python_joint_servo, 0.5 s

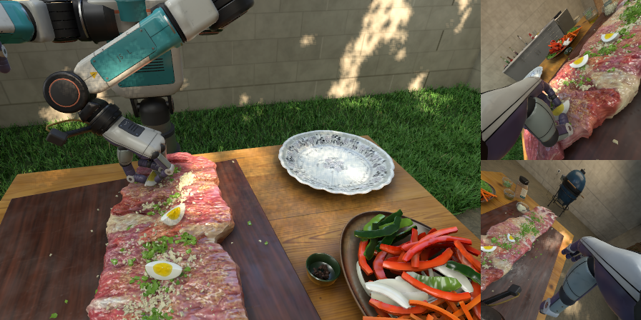R joints 105 39 -63 99 69 -100 52, 587 -146 1112, 0 0 -100, 100 0 0, 93, tips 15 -10 122, 21 103 119, 4 105 123, -13 105 119, -28 101 98. L joints 114 4 -118 94 88 -102 155, 519 23 859, 4 10 -99, -34 -93 -11, 2, tips 19 -31 104, 19 -63 105, 7 -32 73, -8 -29 66, -17 -31 59. Torso joints 292. Camera 1031 99 1250, -81 16 -57, 20 98 0
right.servo_j([1.837, 0.682, -1.098, 1.724, 1.200, -1.751, 0.913])
right.gripper.move(0.093)
right.move_thumb(0.015, -0.010, 0.122)
right.move_index(0.021, 0.103, 0.119)
right.move_middle(0.004, 0.105, 0.123)
right.move_ring(-0.013, 0.105, 0.119)
right.move_little(-0.028, 0.101, 0.098)
left.servo_j([1.998, 0.063, -2.057, 1.637, 1.532, -1.783, 2.700])
left.gripper.move(0.002)
left.move_thumb(0.019, -0.031, 0.104)
left.move_index(0.019, -0.063, 0.105)
left.move_middle(0.007, -0.032, 0.073)
left.move_ring(-0.008, -0.029, 0.066)
left.move_little(-0.017, -0.031, 0.059)
torso.move(0.292)

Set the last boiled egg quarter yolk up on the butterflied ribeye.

right.servo_j([1.837, 0.682, -1.098, 1.722, 1.200, -1.750, 0.912])
left.servo_j([1.997, 0.061, -2.057, 1.635, 1.533, -1.783, 2.699])
left.gripper.move(0.033)
left.move_thumb(0.015, -0.005, 0.122)
left.move_index(0.015, -0.091, 0.121)
left.move_middle(0.007, -0.035, 0.083)
left.move_ring(-0.009, -0.031, 0.073)
left.move_little(-0.017, -0.032, 0.064)
